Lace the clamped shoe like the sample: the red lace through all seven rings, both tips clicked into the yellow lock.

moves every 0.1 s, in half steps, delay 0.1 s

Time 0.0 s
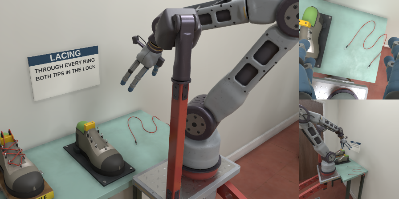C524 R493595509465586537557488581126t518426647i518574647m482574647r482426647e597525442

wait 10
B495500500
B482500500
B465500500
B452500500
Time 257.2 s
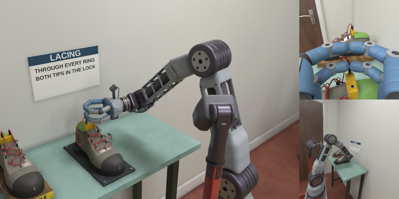C524 R443626492415500447447500585000t518493631i518506631m482507631r482493631e550566476

Rt500504497i500492495m500493495r500507495
Rt500511492i500482487m500482487r500518487
Rt500517486i500473477m500473477r500527477
R500502500t500515489i500477482m500476482r500524481
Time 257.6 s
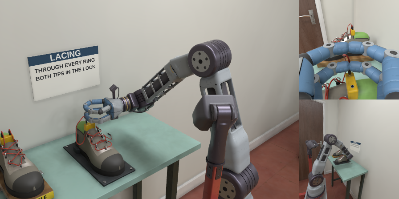C524 R443626492415500447447500585000t518495629i518504630m482506630r482494631e550566476

R500506500t500512492i500481486m500480485r500520485
R500510500t500509494i500484489m500483489r500517488
R500514500t500507496i500488493m500487492r500513492
R500514500t500504498i500492496m500491495r500510495
R500514500t500502499i500495497m500494496r500506496
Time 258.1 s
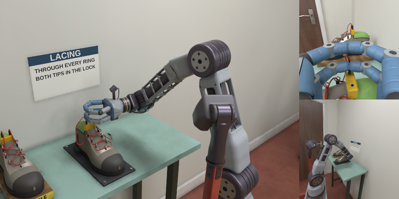C524 R443627492415500447447500585000t518494630i518505631m482506631r482494631e549566477

R500512500
R500514500t500503498m500494496
hold
R500512500
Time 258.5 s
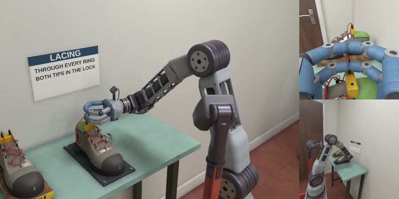C524 R443627492415500447447500585000t518494630i518505631m482506631r482494631e549566477

R500510500
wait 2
R500504500
R500498500
R500496500
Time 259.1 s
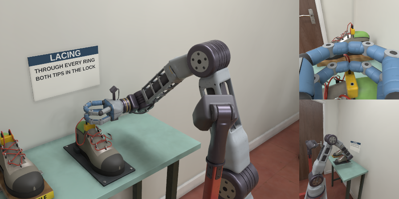C524 R443627492415500447447500585000t518494630i518505631m482507631r482494631e549566476

Ri500494496m500493496r500507496
Rt500504498i500493496m500492496r500508496
Rt500505497i500492495m500491495r500509495
Ri500491495r500509494
Rt500506496i500490494m500490493r500510493
hold
Rt500502498i500496496m500495496r500505495
Rt500494500i500506499m500504498r500496498
Rt500489501i500512500m500511500r500489500
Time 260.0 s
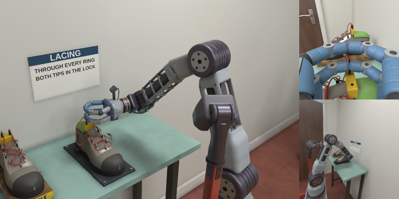C524 R443627492415500447447500585000t518493630i518505630m482507630r482494631e549566476

R500498500t500490501i500512501m500512501r500488501
Rm500508501r500491501
Rr500496500
Rt500499500
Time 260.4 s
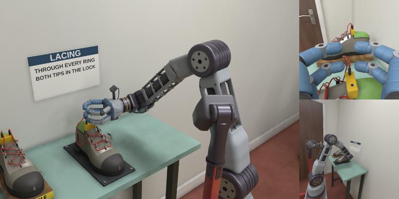C524 R443626492415500447447500585018t518483631i518517631m482517631r482482631e549566476

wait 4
R503500501
R517496513
R535494526506498498500
R544494542525492491500
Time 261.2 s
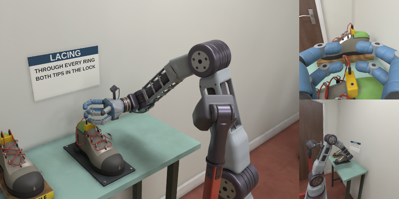C524 R445626494415500447447500585020t518482631i518518631m482518631r482482631e551565476

R544496552543488485500
R540498558559484481500
R535502558567480479500
R528504556568478476500
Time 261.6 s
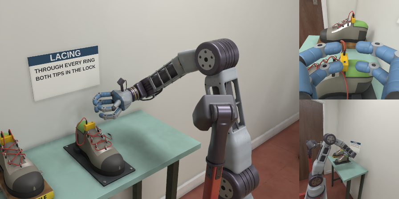C524 R454626504421527444439480577020t518482631i518518631m482518631r482482631e556564475

R526506555568476476500
R522514550567472479500
R518522545565466479500
R514532540561460481500
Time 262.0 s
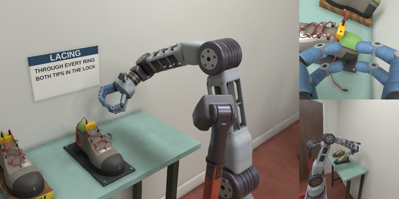C524 R459629515438563453423460549020t518482631i518518631m482518631r482482631e556564475

R508538535558454479500
R504544530554450479500
R500550525550446480500
R499554522548444479500
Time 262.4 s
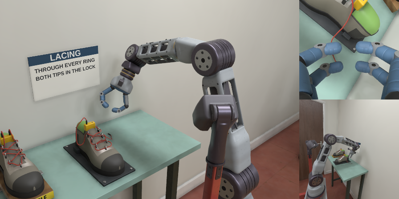C524 R462638522462586467408461504020t518482631i518518631m482518631r482482631e550566478

R497558520545444478500
R496564518543444478500
R497572516539444480500
R496578512533452480500
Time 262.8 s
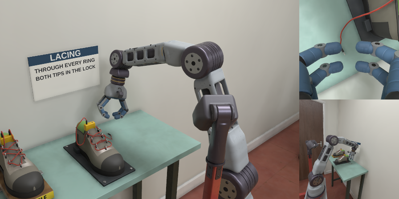C524 R462651527486598485411481458020t518482631i518518631m482518631r482482631e542569478

R496578508526462482500
R497564503516474486500
R498546501509482490500
R498526501
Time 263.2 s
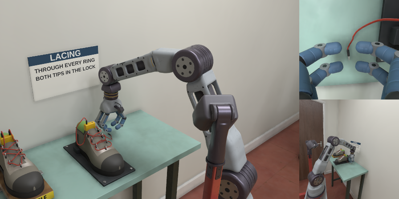C524 R461665529499600499424499436020t518482631i518518631m482518631r482482631e535572479

hold
hold
hold
R504512499497498499500
R508526497497496497500
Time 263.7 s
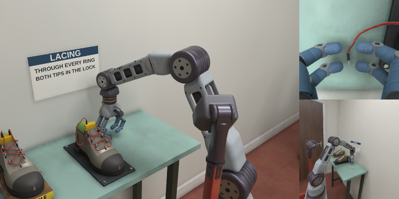C524 R461668529500600500425500434020t518482631i518518631m482518631r482482631e534572480

R509530497497496497500
R508524497497496497500
R504518499
R500514500
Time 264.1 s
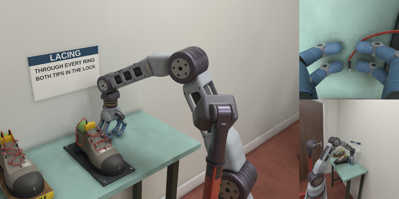C524 R463673528502600498427500431020t518482631i518518631m482518631r482482631e533573481

hold
hold
hold
Rt500503500i500499501m500498500r500502500
Rt500506500i500496501m500495500r500505500
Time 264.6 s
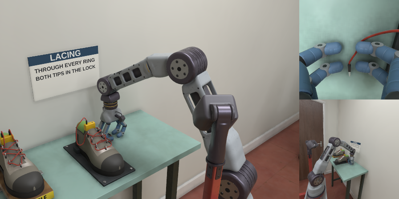C524 R463674528502600497427500431019t518483631i518517630m482517630r482482630e533573481

hold
Rt500504500i500496501m500495500r500505500
Rt500503500i500496501m500495500r500505500
Rt500503500i500496501m500495500r500505500
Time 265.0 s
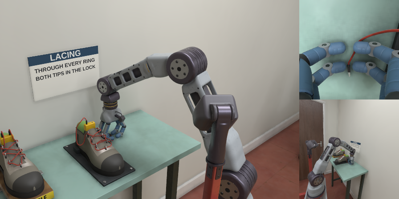C524 R463674528502600497427500431009t518489631i518513630m482511630r482488630e533574481

Rt500503500i500496501m500495500r500505500
Rt500504500i500496501m500495500r500505500
Rt500504500i500496501m500500501r500500501
Rt500504500i500495501m500501500r500499500
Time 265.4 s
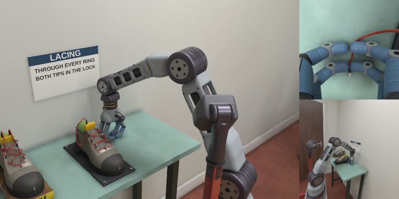C524 R463674528502600497427500431000t518493631i518509630m482508631r482491631e533573481

R500504500t500504500i500495501
Rt500505499i500495500
Rt500505499i500495500
Rt500505499i500494500
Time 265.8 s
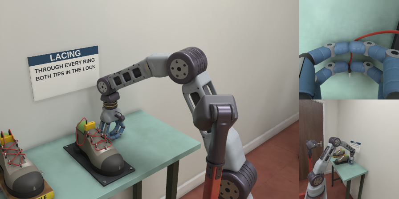C524 R463674528503600497427500432000t518495632i518507631m482509631r482490631e533573481

hold
hold
Rt500502498i500496499m500499500r500501500
Rt500507495i500492495m500493496r500507496
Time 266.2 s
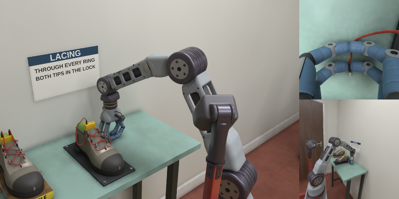C524 R463674528503600497427500432000t518495633i518507632m482509631r482490631e533574481

Rt500512491i500484489m500486491r500514491
Rt500513490i500482488m500485490r500515490
Rr500516489
Rt501513490i500481487m500484489
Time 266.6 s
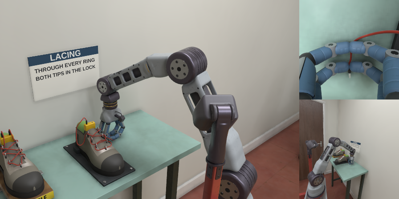C524 R463674528503600497427500432000t518497632i518507631m482507630r482492630e533574481

Ri500480487m500483489r500517489
Rt500514489i500480486m500483488r500517488
Ri500479485m500482487r500518487
R501500502i500478485r500519487
R501492502t500515488i500478484m500481486r500519486
R500484500i500477484m500480486r500520486
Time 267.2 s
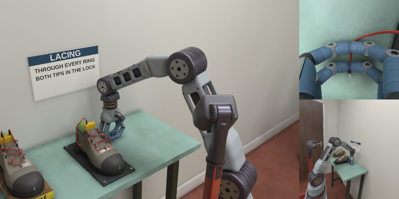C524 R463674528503600497427500432000t518497631i518507631m482507630r482492630e533573481

R500478500m500480485
R500478500
R500480500i500477483
R500486500
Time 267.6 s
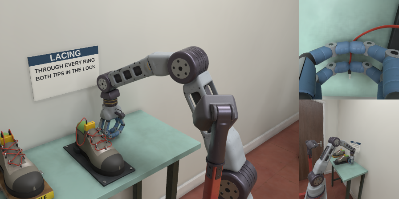C524 R463670528502600498427500431000t518497631i518507631m482507630r482492630e534573480

R500494500
hold
hold
R502478489496510506500
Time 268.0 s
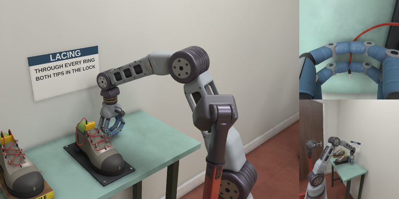C524 R463668528503600497427500431000t518497631i518507631m482507630r482492630e534572480

R503454478489520512500
R505426466481534517500
R505416460471546519500
R504410456462554520500
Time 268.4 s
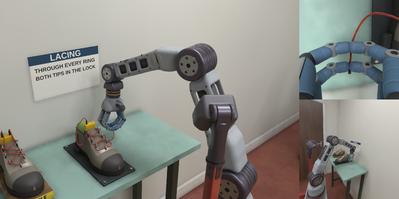C524 R463655522490599486415484450000t518497631i518507631m482507630r482492630e542568476

R501416455454556519500
R497424456449556518500
R496428459447554517500
R497434461446554515500
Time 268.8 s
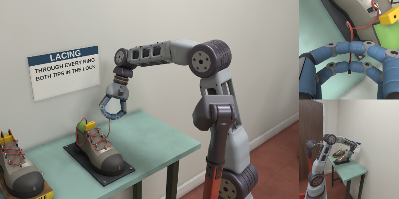C524 R462639512468587463407463495000t518497631i518507631m482507630r482492630e551565474

R499434460446554515500
R498434458447554517500
R495436457447552517500
R490442461445548517500
